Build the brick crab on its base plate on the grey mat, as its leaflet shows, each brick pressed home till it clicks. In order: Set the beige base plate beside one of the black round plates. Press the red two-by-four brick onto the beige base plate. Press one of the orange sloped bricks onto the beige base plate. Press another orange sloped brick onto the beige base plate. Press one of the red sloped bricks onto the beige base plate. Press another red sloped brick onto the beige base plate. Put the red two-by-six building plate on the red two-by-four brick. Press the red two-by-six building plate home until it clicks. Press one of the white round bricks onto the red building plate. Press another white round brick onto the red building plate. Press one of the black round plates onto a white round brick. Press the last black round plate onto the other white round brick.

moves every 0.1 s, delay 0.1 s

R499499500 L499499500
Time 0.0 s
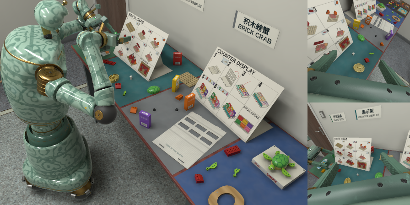C541 R462643529543531585589497455110e454683441 L436677592569560459453494412110e381691666

R499497500 L499497499e489485507
R498492499e494490493 L499492499e473462515
R496486499500500499500e489482489 L498485500500500499500e472460511
R496480499e487477490 L497479501e481469503
R498476499e488474492 L498475500e488473499
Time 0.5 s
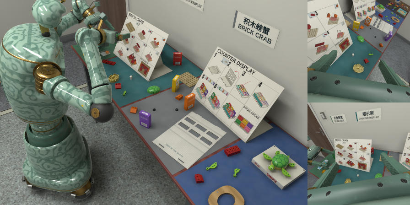C541 R461638529543531585589496456110e452678438 L436672592569560460453495412110e373679670

R500472499e490471494 L499472500e492472497
R499473499e491473495 L499474500e493474497
R499478500e491477496 L499478500e493478497
R500478500e491478496 L500478500e493478497
R500478500e491477496 L500478500e493478497
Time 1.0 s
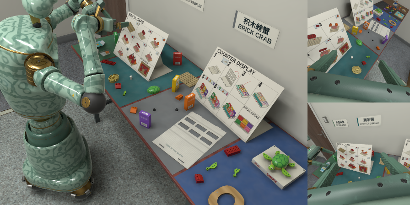C541 R460625529543531585590497456110e446663435 L435659592569560459453495412110e368665668

R499477500e492477497 L499477500e494477497
R500478500e492478497 L499478500e494478497
R500479500e492478497 L500478500e494478497
R500479500e492478497 L500478500e494478497
R500478500e492477497 L500478500e494478497
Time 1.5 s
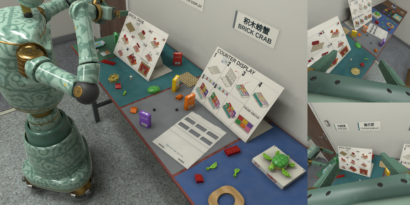C541 R461612529543531585590496456110e442650434 L435646592569560459453495412110e365652667

R500479500e493477497 L500479500e494478497
R501480500e493478497 L501480501e494479498
R501484500e493481496 L501484500e494481498
R501489500e493486496 L500489500e495486498
R501495500500500501500e496493498 L500495500e498493499
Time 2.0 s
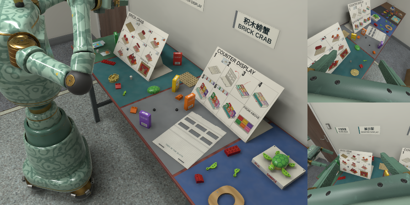C541 R461602529543531585589497456110e438638432 L436636592569560459453495412110e362641665

hold
L501500501
hold
hold
hold
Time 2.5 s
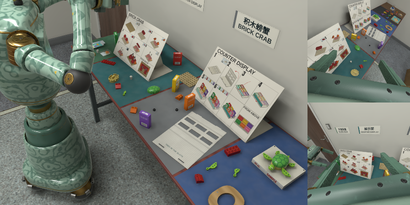C541 R462602529543531585590497456110e437636432 L436636592569560459453495412110e361639665

B501499500
B503496500
B505492500
B508488500
B511484500
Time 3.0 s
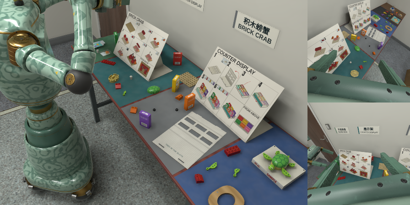C541 R463602528543531585590497456110e438636430 L438636591569560459453495412110e363639664

L500500499 B513481499
B514478499
B517475499
B519472500
B521469500
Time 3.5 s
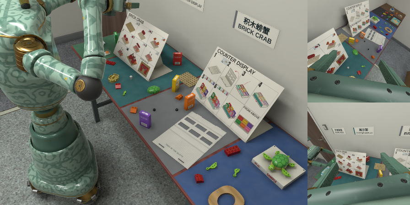C541 R473602519543531585589497455110e449636422 L448636582569560459452495412110e374639655

B522466499
B524464499
B525463499
B526461499
B527459499
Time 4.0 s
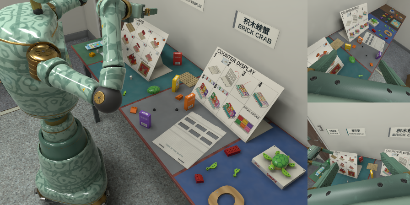C541 R493602503543531584589497455110e466636408 L468636566569560459452495412110e392639641

B528458500
B529457499
B529456499
B529456499
B529457499
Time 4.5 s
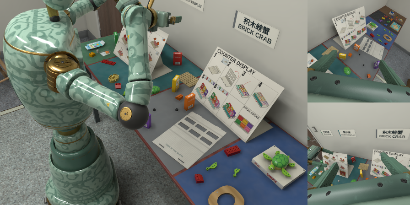C541 R516602485544531584589497455110e488636390 L491636548568560459452495412110e414639623

B529457499
B528458499
B528459500
B527460500
B525462499
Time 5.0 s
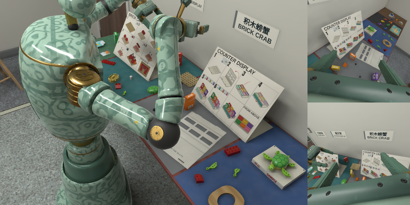C541 R535602469544531584589497455110e510636372 L511636532568560459452495413110e437639606

B524464499
B523466499
B521468499
B519471499
B518474500
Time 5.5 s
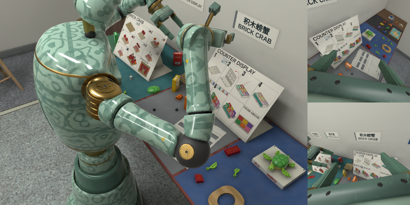C541 R555602452544531584589497454110e527636356 L531636515568560459451495413110e455639591

B516477500
B513480500
B511484499
B508488499
B506491500
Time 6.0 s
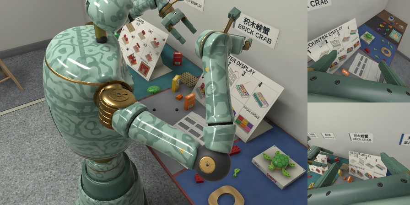C541 R566602443544531584589497454110e539636347 L541636507568560458451495413110e467639582

B504494500
hold
hold
hold
L503506506501495501500
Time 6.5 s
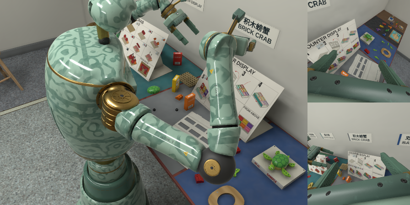C541 R567602442544531584589497454110e541636345 L543636505568560458451495413110e470639579

L508514513502488503500
L508521521503481506500
L506526527503477508500
L506529530502474509500
L506531531502472509500
